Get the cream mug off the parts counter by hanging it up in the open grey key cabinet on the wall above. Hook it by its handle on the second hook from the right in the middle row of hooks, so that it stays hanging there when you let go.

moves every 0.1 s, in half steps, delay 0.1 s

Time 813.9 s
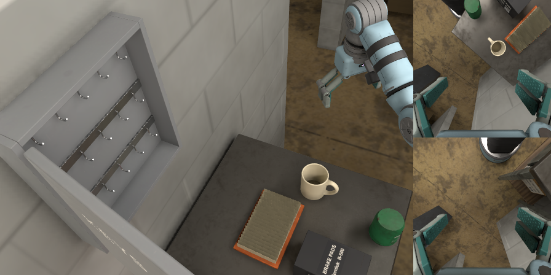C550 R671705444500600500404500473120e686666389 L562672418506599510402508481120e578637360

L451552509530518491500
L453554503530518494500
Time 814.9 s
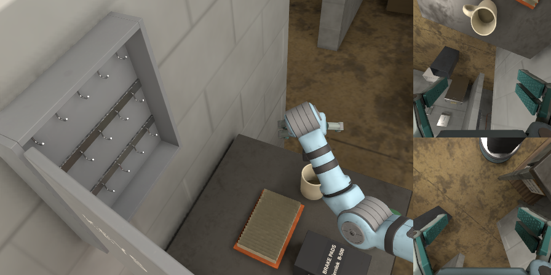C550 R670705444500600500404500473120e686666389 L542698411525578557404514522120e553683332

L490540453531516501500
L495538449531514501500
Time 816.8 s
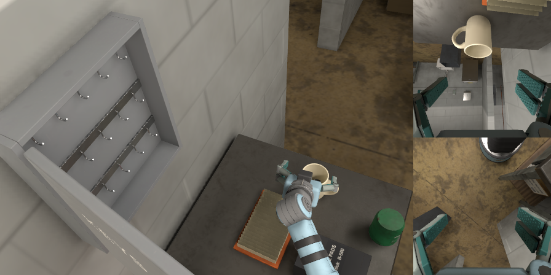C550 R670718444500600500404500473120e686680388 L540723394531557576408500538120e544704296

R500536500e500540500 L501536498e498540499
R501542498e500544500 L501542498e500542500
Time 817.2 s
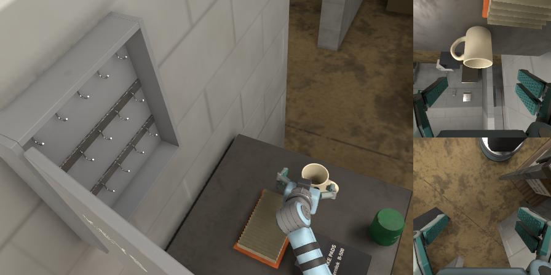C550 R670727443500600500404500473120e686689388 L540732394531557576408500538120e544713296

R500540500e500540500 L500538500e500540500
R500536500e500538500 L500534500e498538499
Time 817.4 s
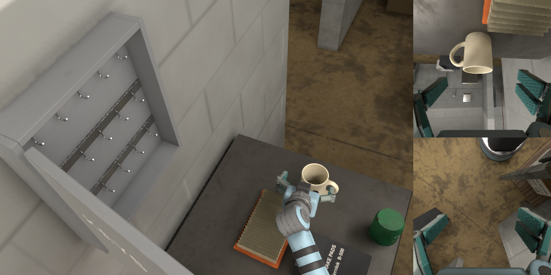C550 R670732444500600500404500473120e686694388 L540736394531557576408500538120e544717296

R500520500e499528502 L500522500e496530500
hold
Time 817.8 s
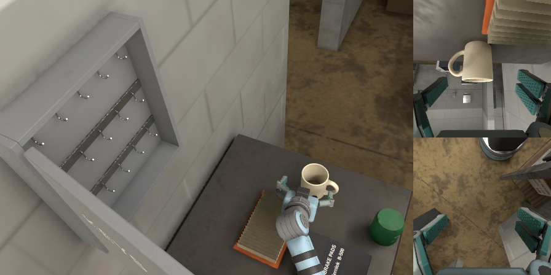C550 R670735444500600500404500473120e686697389 L540740394531557576408500538120e544721296

hold
hold
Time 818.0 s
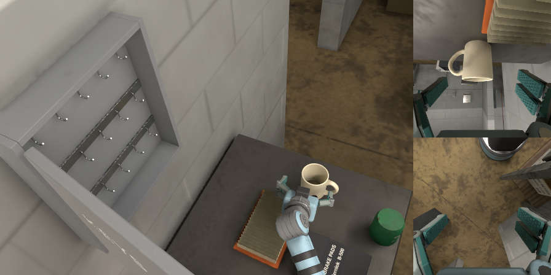C550 R670735443500600500404500473120e686697389 L540740394531557576408500538120e544721296

L503504502
R500502500 L506506506500500500488
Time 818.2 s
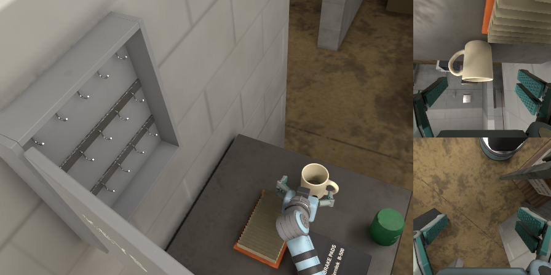C550 R670735443500600500404500473120e686697389 L541741394531557576408500538120e544721296

L513512513
L520520520500500500482
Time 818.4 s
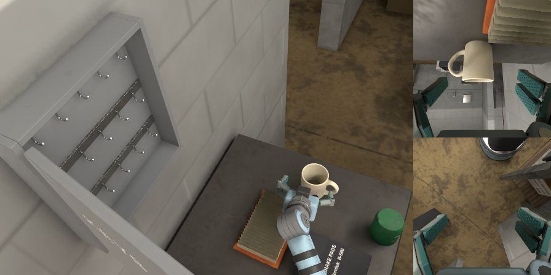C550 R670736443500600500404500473120e686697389 L542742396531557576408500538111e545723297

L522520524
L521514526
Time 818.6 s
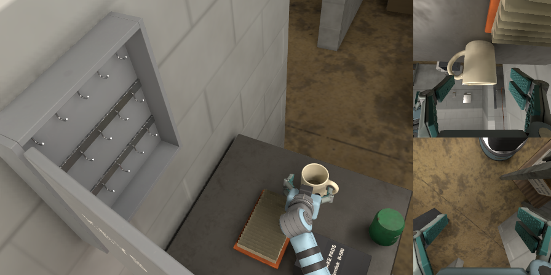C550 R670736443500600500404500473120e686697389 L544744399532557576408500538102e548725300

L519508526503498499500
L514504526503496499495
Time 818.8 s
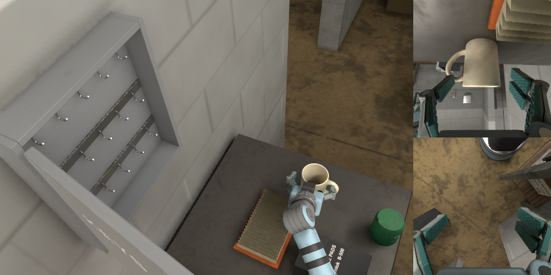C550 R670736444500600500404500473120e686697389 L546745402532556577407500538102e550727303

L512502529503496499500
L511502531503498499495
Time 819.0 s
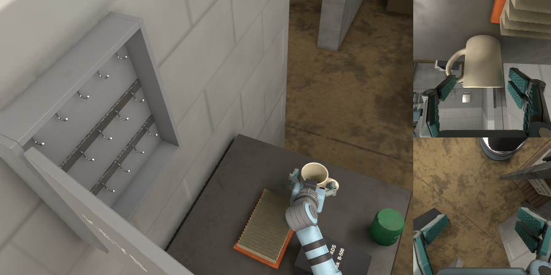C550 R670736443500600500404500473120e686697389 L548745405531555578407500537097e552729306

L511504531503496499500
L509506530504496498495
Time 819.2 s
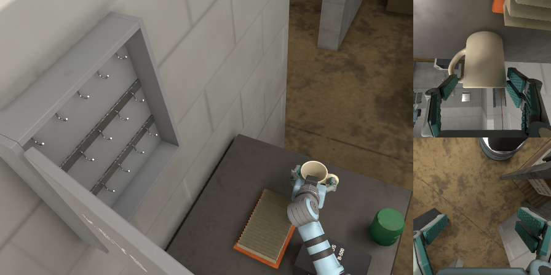C550 R670736443500600500404500473120e686697389 L549746408530554578407500536092e554730309

L505506525506496499500
L504508519504496500497
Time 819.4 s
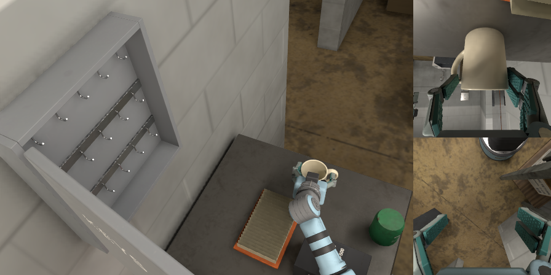C550 R670736443500600500404500473120e686697389 L550746411530552580406500535088e556730312

L502512511
L500514504
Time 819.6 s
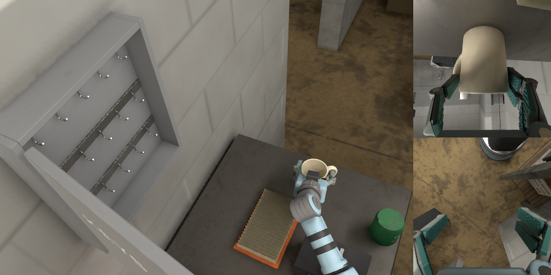C550 R670736443500600500404500473120e686697389 L550747413529552580406500534085e557731313

L497510501
L498504499
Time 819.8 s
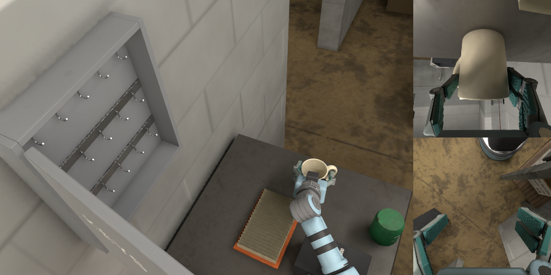C550 R670736444500600500404500473120e686697389 L550749413529552580406500534085e557731313

L499502497
hold
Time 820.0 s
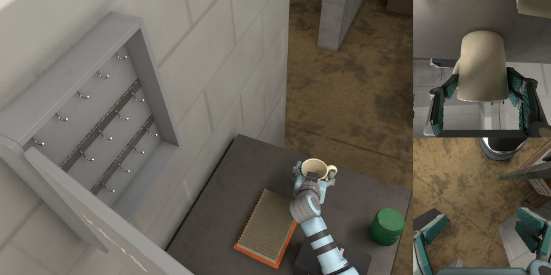C550 R670736444500600500404500473120e686697389 L550749413529552580406500534085e557731313

hold
L500500500500500500460
L500500500501500498460
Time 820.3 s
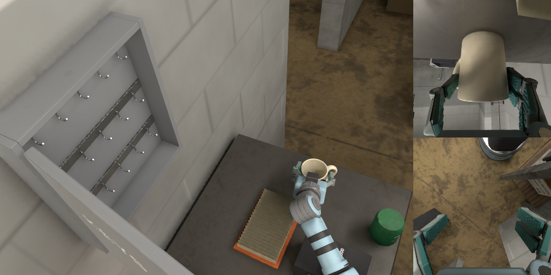C550 R670736443500600500404500473120e686697389 L550749412529552580406500534085e557731312

L500500500501500498460
L501500498500500500490
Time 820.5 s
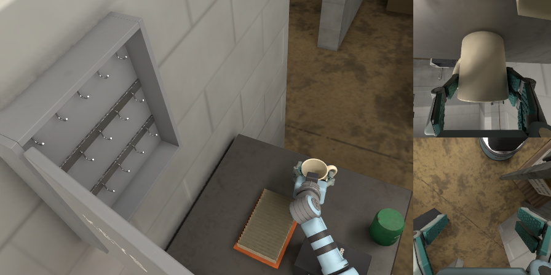C550 R670736444500600500404500473120e686697389 L550749413529551581406500534080e557731312

L503500499500500500460
L500500500500500500490
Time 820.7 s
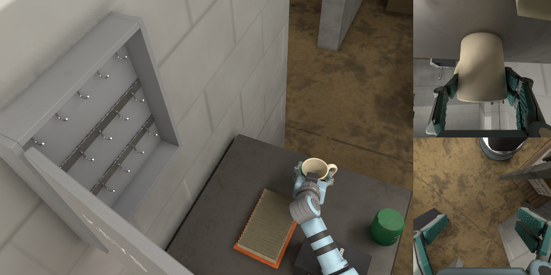C550 R670736444500600500404500473120e686697389 L550749412529551581406500534078e557732312

L500500500498500499490
L500500500498500499490
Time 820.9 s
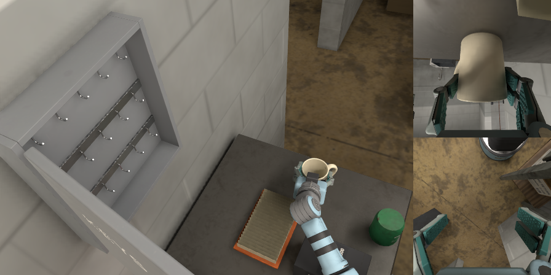C550 R670736443500600500404500473120e686697389 L550749413529552581406500534077e557731312

hold
hold
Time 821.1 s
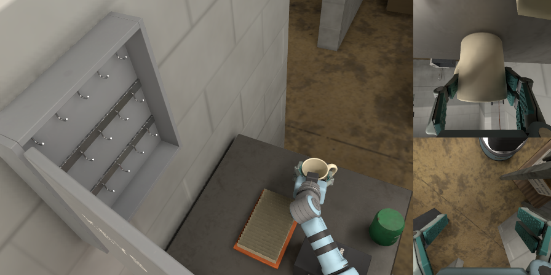C550 R670736443500600500404500473120e686697389 L550749413529552581406500534077e557731312

hold
L500496500
L497490498
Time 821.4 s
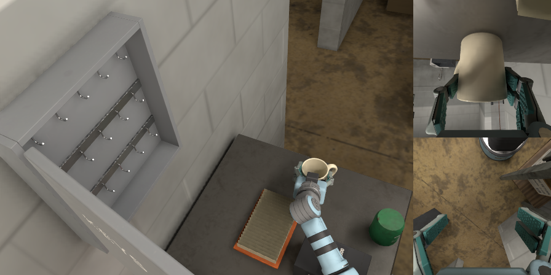C550 R670736443500600500404500473120e686697389 L550749413529552581406500534077e557731313

L492476497
L487460494
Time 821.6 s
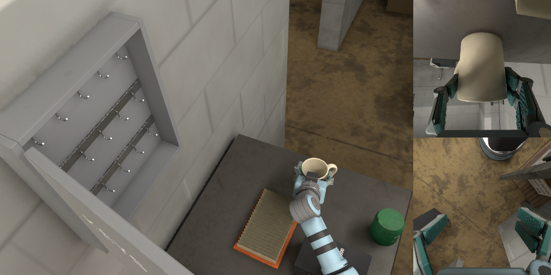C550 R670736444500600500404500473120e686697389 L549748412529552580406500534077e556730312

L482442491
L476430489
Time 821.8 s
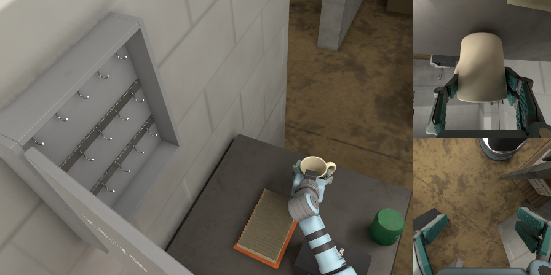C550 R670736444500600500404500473120e686697389 L547743412529552580406500534077e554728312

L472422489
L470420490
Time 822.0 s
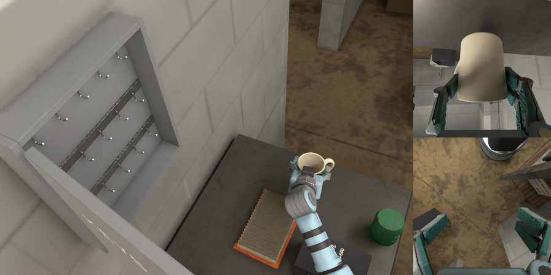C550 R670736444500600500404500473120e686697389 L544735410529552580406500534077e550724312

L472422491
L477430492
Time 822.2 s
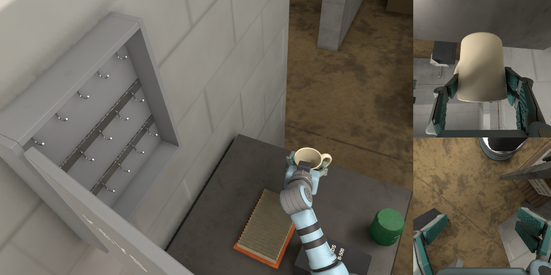C550 R670736444500600500404500473120e686697389 L541726409529552580406500534077e547719313

L486454496
L492474497
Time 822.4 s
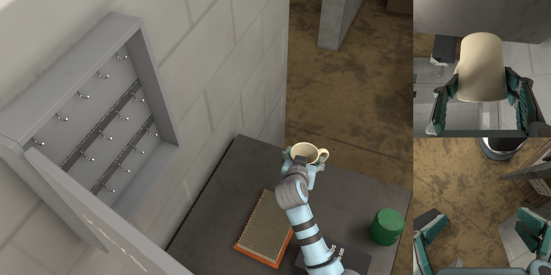C550 R670736444500600500404500473120e686697389 L539720409529552580406500534077e545717314

L498488499
hold
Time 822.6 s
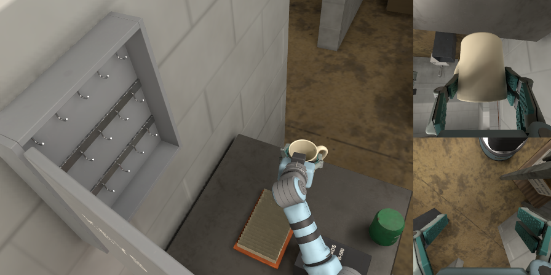C550 R670736444500600500404500473120e686697389 L538718408529552580406500534077e545716314

hold
L501498498
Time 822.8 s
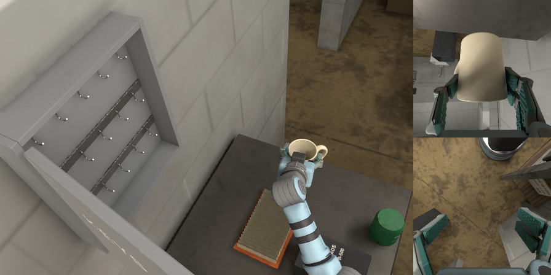C550 R670736444500600500404500473120e686697389 L538718408529552580406500534077e545716314

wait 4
L498492496501498498500
L490484493502494497500
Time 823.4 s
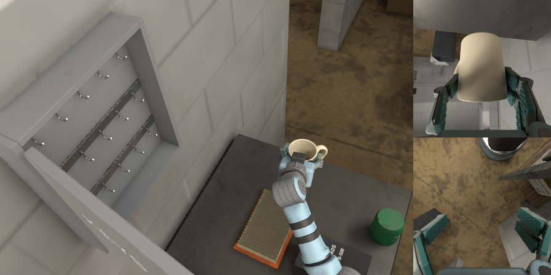C550 R670736444500600500404500473120e686697389 L538718408529552580406500534077e544716314

L475468491502488489500
L460450488504480483500
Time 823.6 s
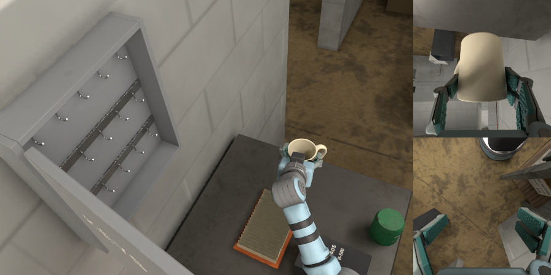C550 R670736444500600500404500473120e686697389 L536716408528551582405502531077e543714313

L452440486505476482500
L447434482506474480500
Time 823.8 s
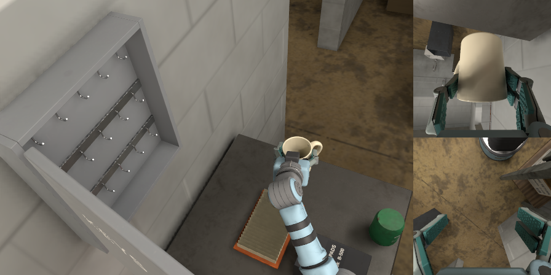C550 R670736444500600500404500473120e686697389 L531710406524548584403509523077e540711310

L445432481507472478500
L446432480507472478500
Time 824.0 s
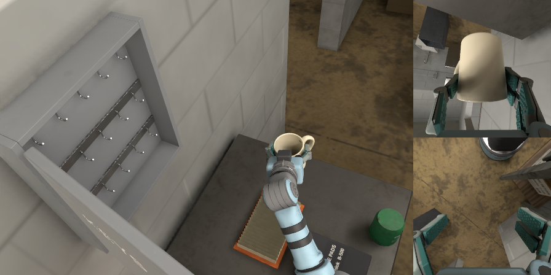C550 R670736444500600500404500473120e686697389 L525702404519544587402517513077e538707308

L446430477507472478500
L445432474507472478500
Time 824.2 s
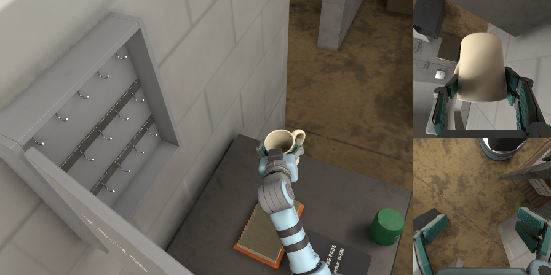C550 R670736444500600500404500473120e686697389 L519695402514541590403525503077e536703306

L448434473507472478500
L450436475510472478500
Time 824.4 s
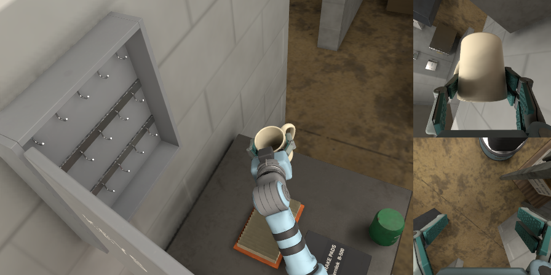C550 R670736444500600500404500473120e686697389 L513688399507538592406534494077e534699304

L451436473510474478500
L450436470510474478500
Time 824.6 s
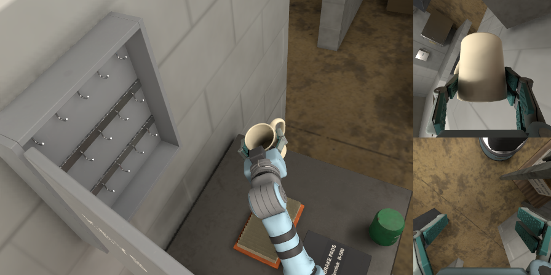C550 R670736444500600500404500473120e686697389 L507681396501535594410542486077e533696302

L450438467511472479500
L451440466511472479500
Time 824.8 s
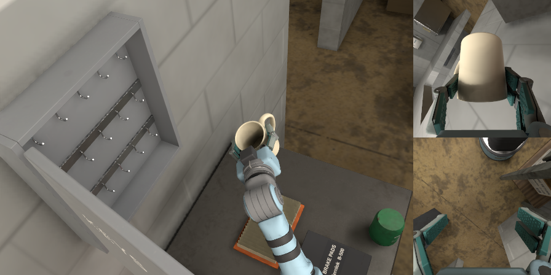C550 R670736444500600500404500473120e686697389 L501674393495532595416550479077e532693300

L455442463512474482500
L455442463513474480500
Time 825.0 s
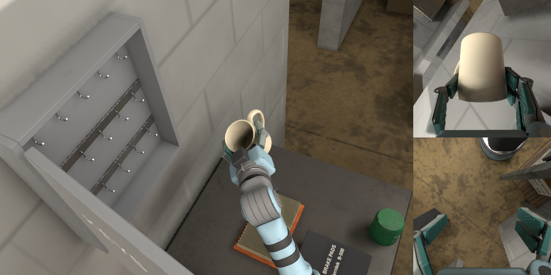C550 R670736444500600500404500473120e686697389 L496668389488529595423558473077e531690298

L455444463513474480500
L456446462515474481500
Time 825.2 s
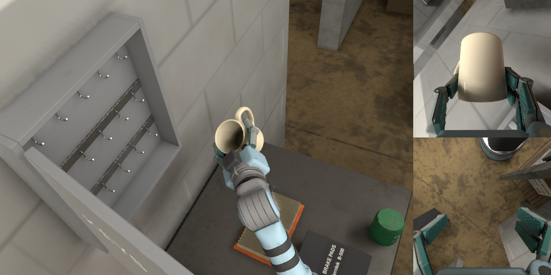C550 R670736443500600500404500473120e686697389 L491662385481526595431565469077e531688298

L455448459516474479500
L456452457515474481500
